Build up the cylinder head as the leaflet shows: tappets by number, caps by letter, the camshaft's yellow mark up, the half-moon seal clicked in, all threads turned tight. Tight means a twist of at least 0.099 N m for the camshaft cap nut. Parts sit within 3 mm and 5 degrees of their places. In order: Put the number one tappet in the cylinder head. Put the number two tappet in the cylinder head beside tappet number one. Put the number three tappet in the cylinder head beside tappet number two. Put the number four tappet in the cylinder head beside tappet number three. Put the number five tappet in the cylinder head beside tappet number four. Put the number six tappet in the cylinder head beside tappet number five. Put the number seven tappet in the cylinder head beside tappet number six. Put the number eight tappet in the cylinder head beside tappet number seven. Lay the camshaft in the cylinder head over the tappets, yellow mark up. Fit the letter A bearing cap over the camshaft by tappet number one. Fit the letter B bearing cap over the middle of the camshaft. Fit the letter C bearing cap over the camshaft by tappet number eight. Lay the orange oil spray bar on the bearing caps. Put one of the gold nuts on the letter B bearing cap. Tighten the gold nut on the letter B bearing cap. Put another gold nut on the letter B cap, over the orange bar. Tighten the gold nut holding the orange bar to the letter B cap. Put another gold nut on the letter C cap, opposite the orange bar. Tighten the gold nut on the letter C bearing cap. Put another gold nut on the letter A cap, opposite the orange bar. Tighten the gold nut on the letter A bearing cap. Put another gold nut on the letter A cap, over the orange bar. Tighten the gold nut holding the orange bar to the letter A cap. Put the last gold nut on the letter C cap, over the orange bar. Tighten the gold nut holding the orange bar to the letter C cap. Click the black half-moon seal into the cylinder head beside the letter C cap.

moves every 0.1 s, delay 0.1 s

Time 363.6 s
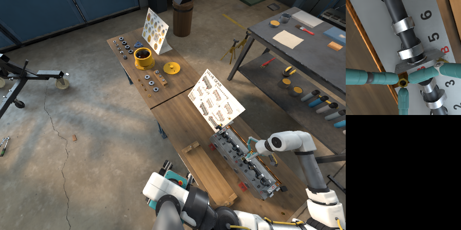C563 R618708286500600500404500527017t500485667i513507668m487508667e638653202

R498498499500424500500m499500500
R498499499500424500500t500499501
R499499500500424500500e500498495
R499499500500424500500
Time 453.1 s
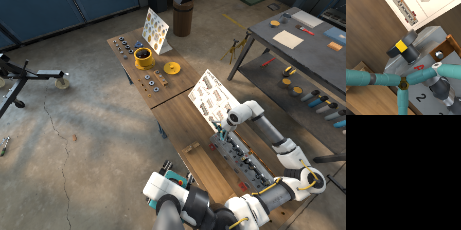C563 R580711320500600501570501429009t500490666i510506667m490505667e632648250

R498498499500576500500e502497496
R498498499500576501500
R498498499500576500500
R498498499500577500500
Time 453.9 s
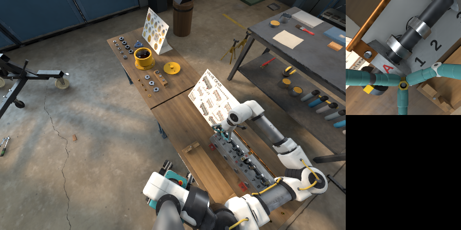C563 R580711320499600500420500440009t500490666i510505667m490505667e632646249

R498498499500576500500
R498498499500576500500m510497495e501496497
R498498499500576500500
R498498499500573500500
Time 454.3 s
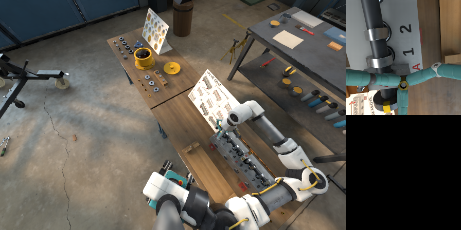C563 R580711320499600500402499521009t500490666i509506667m490505667e632646249

R498498499500553500500e501496497
R498498499500530500500
hold
hold
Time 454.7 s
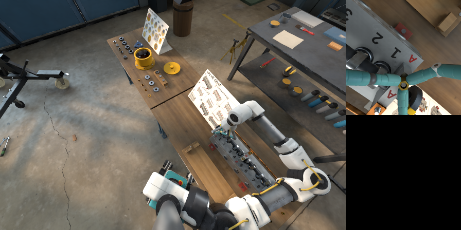C563 R579711320499600501436499577009t500490666i509506667m490505667e632644249

hold
hold
R498497499500494499500t500503498i495497497m506499497
R498496499500485499500t500501500i499500500m501500500
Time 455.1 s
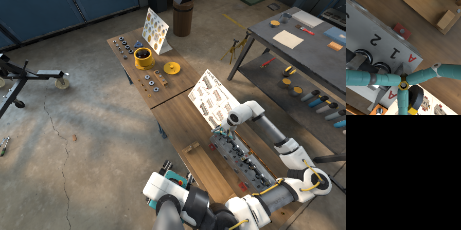C563 R579711320499600501438499578009t500490666i509506667m490505667e632644249

R498496499500466499500t500499500i501500500m499500500
R498497500500447500500t500498500i502501500m499501500
R498498500500433500500t500498499i503501499m498501499
R498499500500426500500t500497500i503502500e501503498
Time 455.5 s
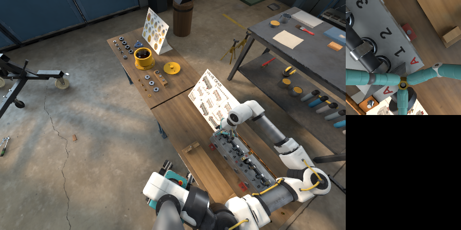C563 R579710320500600500417500556012t500488667i510506667m488506668e632644249

R498499500500424499500t500497500m497502500
R498499500501424499500t500497500i502501500m498501500
R499499499500424499500t500499500m499501500
R499499499500424500500i501500500
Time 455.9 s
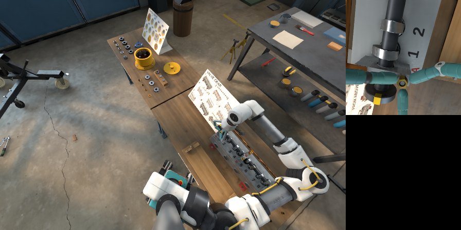C563 R579710320500600500403500477019t500484667i513508667m485508667e632645250

R499499499500423500500e501503498
R499499500500423500500t500499501
R499499500501424499500
R499498500501424499500
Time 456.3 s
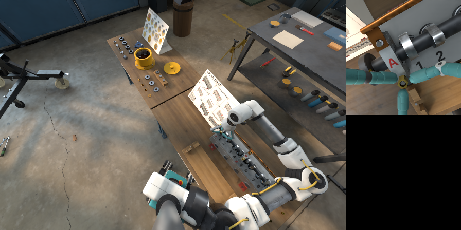C563 R580710320499600500464500407020t500484667i514508667m485508667e632646250

R498499499501424500500
R498498499500424500500e501502498
R498499499500424500500
R499499500500424499500
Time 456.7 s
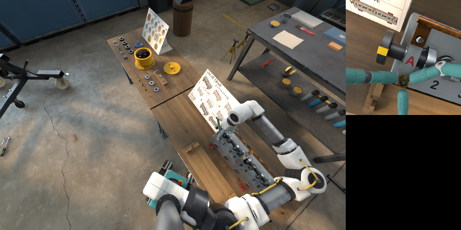C563 R580710320499600500546501411020t500483667i514508667m485508667e632647250

R499499500500423499500
R499499500500423500500
R499499499500423500500e502502496
R498499499500424500500
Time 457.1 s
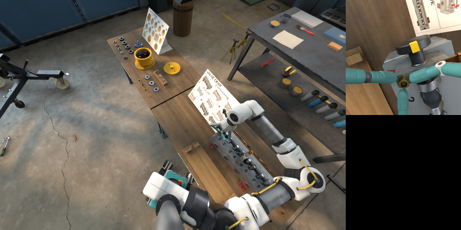C563 R580710320500600500597500477020t500483667i514508667m485508667e632648250

R498498499501424500500
R498498500500424500500
R499499500500424500500
R499499500500428499500e501502498
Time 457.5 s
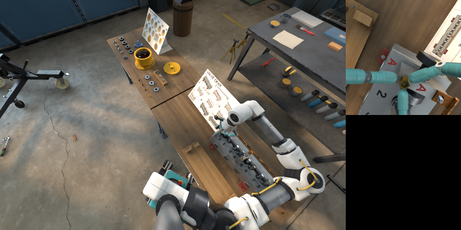C563 R579710320499600501587500550020t500483667i514508667m485508667e632649250

R499499499500447499500
R498499499
R498499499500489500500
hold
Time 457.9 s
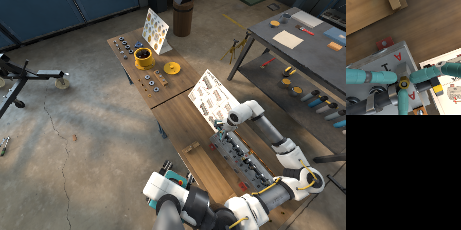C563 R580710320500600500538500593020t500483667i514508667m485508667e632649250

hold
hold
R499500500500505500500t500505500i496498500m504498500
R499501500500514500500
R499501500500534500500t500505500i496498500m504498500
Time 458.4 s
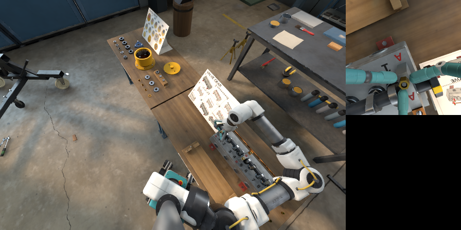C563 R580710320500600500537500593019t500484668i513508667m486507667e632649250

R498500500500553500500t500505500i496497500m504498500
R498500499500567500500t500501500i499500500m501500500
R498500499500573500500t500503498i496498498m504498498e501496497
R499500499500575500500t500505495i493496495m507495495
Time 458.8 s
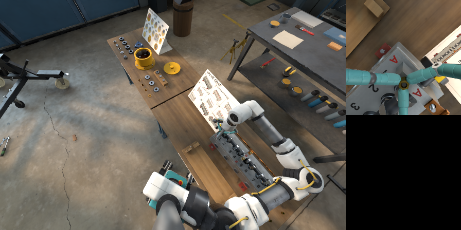C563 R580711320500600500576500565011t500489668i510506668m489506668e632650250

R499499500500575500500t500507495i490495494m509494494
R499499499500575500500
R498498499500575500500m508496496
R498498499500576500500
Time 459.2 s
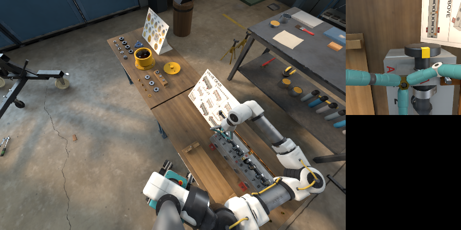C563 R580711320500600500599500487009t500490666i510506667m490505666e632648250

R498498499500576500500e502497496
R498498499500576500500
R498498499500576500500
R498498499500576500500
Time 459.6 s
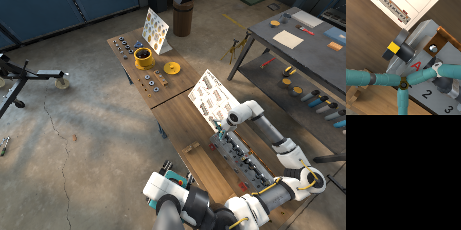C563 R580711320500600500555500417009t500490666i510506667m490505666e632648250

R498498499501575500500
R498498498501575500500e502498495
R498498498500571500500
R498498498500552500500
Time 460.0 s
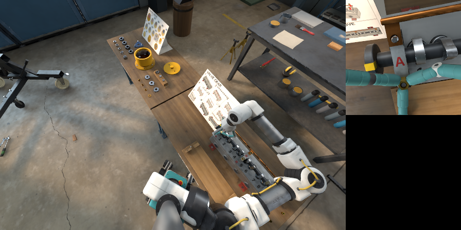C563 R580711320500600500474500403009t500490666i510506667m490505666e632647249

R498498499500529500500
hold
hold
hold
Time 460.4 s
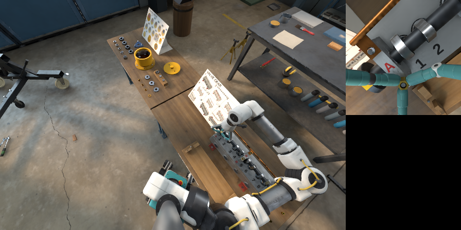C563 R580711320500600500434500425009t500490666i509506667m490505666e632647249

hold
R498498499500503500500t500512493i486491490m515494491
R498498499500506500500t500518487i478487483m523490484
R498498499500513500500t500519487i477486482m524489483
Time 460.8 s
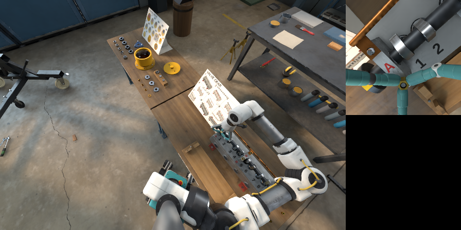C563 R580711320499600500433500425009t500490666i509506667m490505666e632647249

R498498499500518500500
R497497499501522499500i478485482m525490483
R497497499501524499500
R497497499501524499500
